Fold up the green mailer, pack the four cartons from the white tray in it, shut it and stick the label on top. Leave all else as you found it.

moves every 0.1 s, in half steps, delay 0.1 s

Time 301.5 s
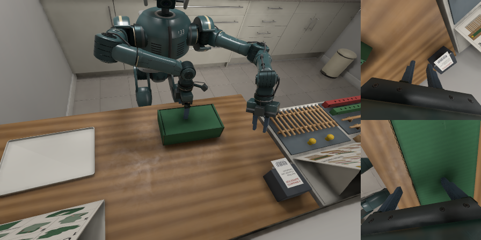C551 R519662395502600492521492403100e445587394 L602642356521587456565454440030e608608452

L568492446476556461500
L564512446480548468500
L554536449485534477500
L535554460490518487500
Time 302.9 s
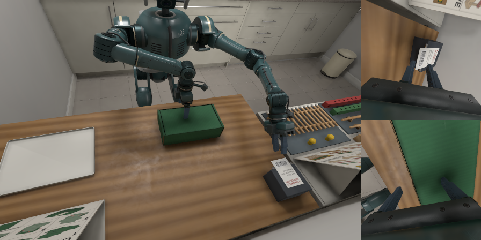C551 R518659394505600494522493403100e440586394 L620655338521571432519429432030e606619450

R483454450508498482460 L508528473
R479468441509498483460 L507518471
R476478436509498483460 L507510476499502503488
R475484434508498482460 L506504485
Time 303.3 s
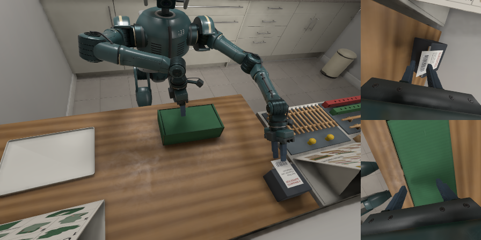C551 R514650383518598501522497403067e429589393 L621661333520571432519429432030e601621444

R476484433506498483460 L503500494500500500477
R476484433506500483460
R477486437507500484460
R484492459506500490465 L501506497
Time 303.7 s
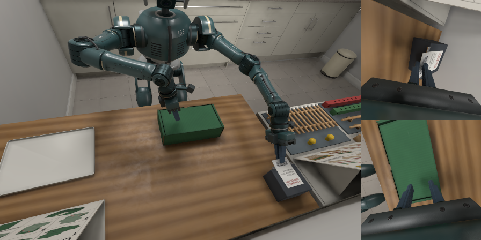C551 R509646370531595506523499403031e421595392 L622660332519571432519429432006e600620443

hold
hold
hold
hold
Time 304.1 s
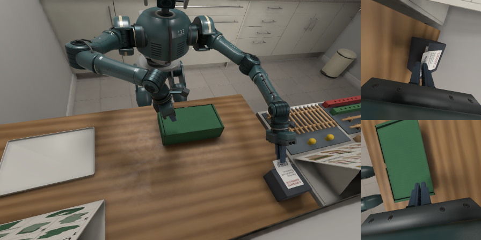C551 R508645366534594508523500403000e420596392 L622660331519570431519429432007e600621443

hold
hold
hold
hold
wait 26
